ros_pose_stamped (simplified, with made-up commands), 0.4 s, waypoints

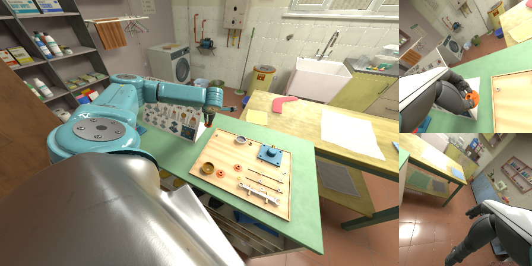R 371 -450 1142, 0 0 -100, 97 -24 0, 96, tips 15 -12 123, 21 106 124, 4 106 125. L 443 454 1018, 1 0 -100, -46 -89 0, 12, tips 15 -34 124, 24 -62 125, 5 -61 125. Base. Head 53 45. Camera 89 65 1459, 43 57 -70, 80 -60 0
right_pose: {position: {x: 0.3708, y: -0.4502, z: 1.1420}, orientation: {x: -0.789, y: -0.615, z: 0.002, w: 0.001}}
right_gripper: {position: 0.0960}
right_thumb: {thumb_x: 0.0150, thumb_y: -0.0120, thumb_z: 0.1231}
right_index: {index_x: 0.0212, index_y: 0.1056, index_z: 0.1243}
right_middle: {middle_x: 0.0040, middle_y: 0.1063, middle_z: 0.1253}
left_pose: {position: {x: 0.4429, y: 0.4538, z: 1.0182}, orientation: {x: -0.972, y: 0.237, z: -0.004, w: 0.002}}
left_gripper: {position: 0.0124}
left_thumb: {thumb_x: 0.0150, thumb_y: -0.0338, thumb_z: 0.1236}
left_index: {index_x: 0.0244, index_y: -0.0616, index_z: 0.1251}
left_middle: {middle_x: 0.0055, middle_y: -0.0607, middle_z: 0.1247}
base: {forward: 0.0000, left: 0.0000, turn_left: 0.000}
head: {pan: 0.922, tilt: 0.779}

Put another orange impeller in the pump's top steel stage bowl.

right_pose: {position: {x: 0.3705, y: -0.4501, z: 1.1423}, orientation: {x: -0.789, y: -0.615, z: 0.002, w: 0.000}}
left_pose: {position: {x: 0.3340, y: 0.5609, z: 1.0544}, orientation: {x: -0.997, y: 0.074, z: 0.000, w: 0.000}}
left_gripper: {position: 0.0000}
left_thumb: {thumb_x: 0.0162, thumb_y: -0.0460, thumb_z: 0.1197}
left_index: {index_x: 0.0228, index_y: -0.0548, index_z: 0.1228}
left_middle: {middle_x: 0.0059, middle_y: -0.0562, middle_z: 0.1228}
base: {forward: -0.0001, left: 0.0001, turn_left: 0.000}
